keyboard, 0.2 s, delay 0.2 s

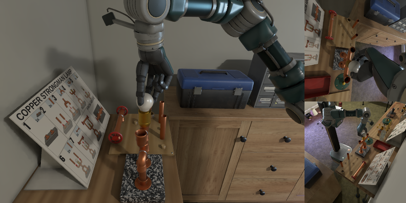R -14 217 421, -17 91 -39, 43 42 80, 35, tips 11 22 124, 25 71 125, 6 73 125, -10 43 56, -22 42 51. Base. Camera 1327, 1 46 89, 100 -3 0

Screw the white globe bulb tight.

> r1 w1 z3 thumb -1 -4 0 index 1 3 0 middle 0 3 0
